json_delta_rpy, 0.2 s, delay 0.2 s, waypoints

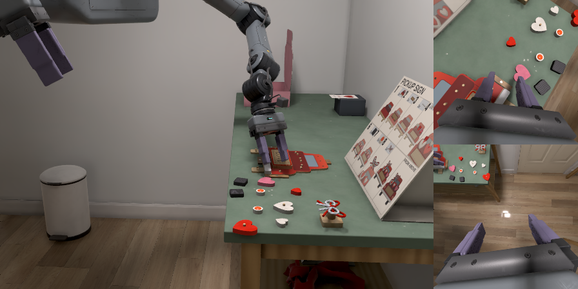R 353 -401 361, 32 30 -90, 70 -71 1, 94. L 422 213 59, 46 -26 -85, -54 -84 -3, 47. Camera 953 -817 456, -55 78 -30, 82 58 0

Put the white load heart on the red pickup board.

{"right": {"position": {"x": 0.4, "y": 0.0, "z": 0.2}, "rotation": {"roll": 0.0, "pitch": 0.0, "yaw": -0.7}}, "left": {"position": {"x": 55.9, "y": -77.1, "z": 0.9}, "rotation": {"roll": -2.8, "pitch": -3.5, "yaw": 10.6}, "grip": 0.58}}
